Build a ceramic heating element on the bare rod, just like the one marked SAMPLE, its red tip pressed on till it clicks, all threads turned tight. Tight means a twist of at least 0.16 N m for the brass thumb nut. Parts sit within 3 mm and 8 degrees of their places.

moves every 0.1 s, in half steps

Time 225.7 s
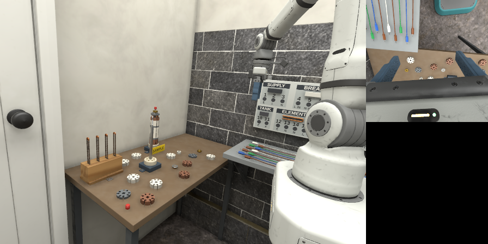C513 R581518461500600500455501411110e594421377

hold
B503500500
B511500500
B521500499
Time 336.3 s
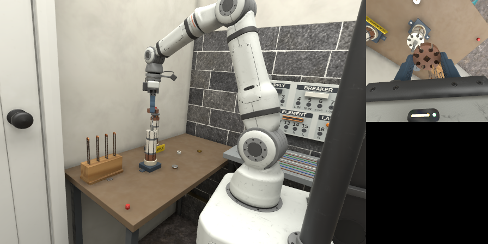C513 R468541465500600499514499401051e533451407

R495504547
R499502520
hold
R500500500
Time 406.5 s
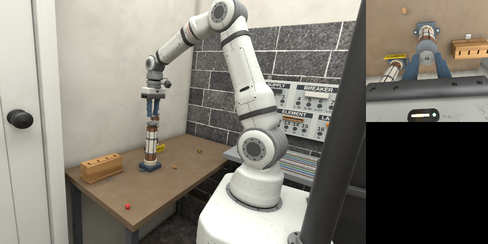C513 R468549471500600500441500420031e529454412

R502512500
R502524500
R500526500
R500520500
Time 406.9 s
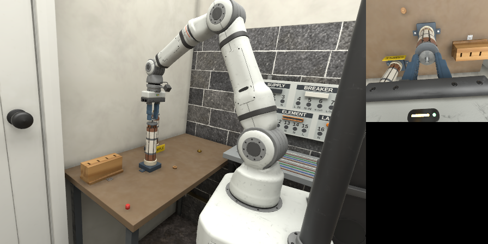C513 R468553471500600500441500420031e528454413

R500514500
R500510500
R500508500
R500506500
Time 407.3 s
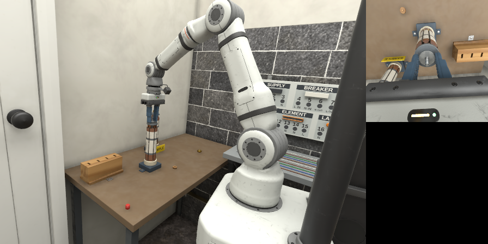C513 R468556471500600500441500420031e528455414

hold
hold
hold
R500498500500500500512
hold
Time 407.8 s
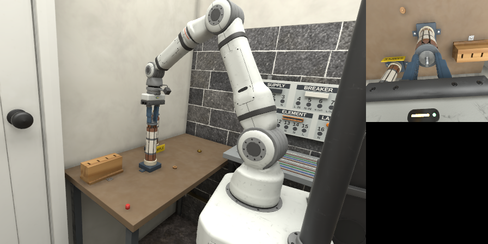C513 R468556471500600500441500420035e528455414

R502496500
R502494500
R500482500
R500468502
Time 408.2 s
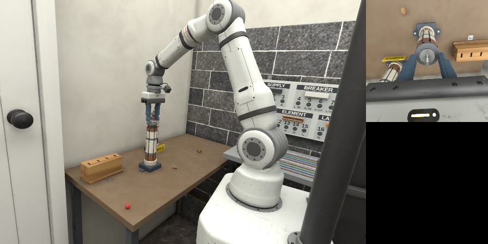C513 R468553471500600500441500420043e528455413

R512448510
R526442523
R545474544
R562516562
